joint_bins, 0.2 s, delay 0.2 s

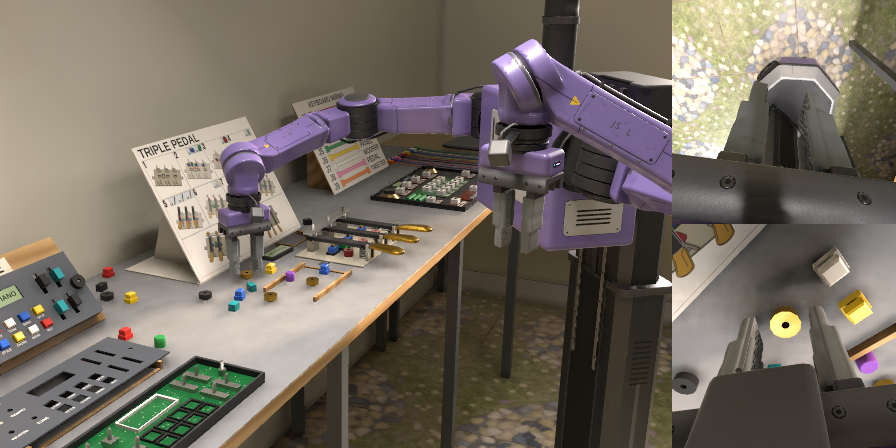R joints 89 29 80 68 63 96 -102, 612 -178 29, 0 0 -100, -93 -38 0, 40. L joints 102 103 111 123 1 -164 -44, 309 441 265, 0 0 -100, 61 -79 0, 27. Torso joints 690. Base. Camera 736 1379 597, -19 -94 -30, -98 20 0

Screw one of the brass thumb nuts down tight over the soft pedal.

128 128 128 127 128 128 128 109 128 128 128 128 128 128 128 74 128 128 128 128
